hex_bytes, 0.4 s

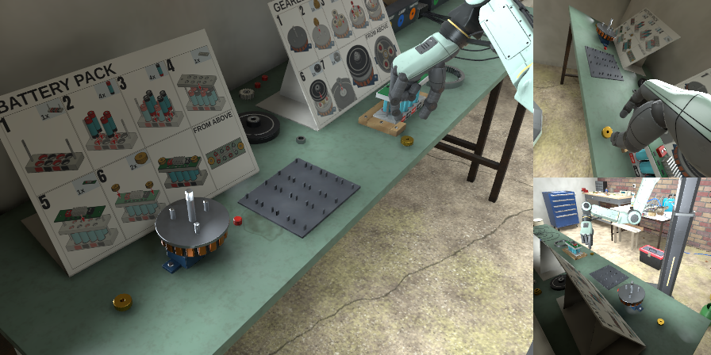R 301 561 981, 0 100 -1, -99 -1 -13, 20, tips 19 29 149, 20 84 149, 8 52 89, -13 48 80. Base. Camera 642, -1 60 80, 100 1 0

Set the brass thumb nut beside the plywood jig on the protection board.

8098028B981A7D1751D3C800800800800800800800800800800800800800800800
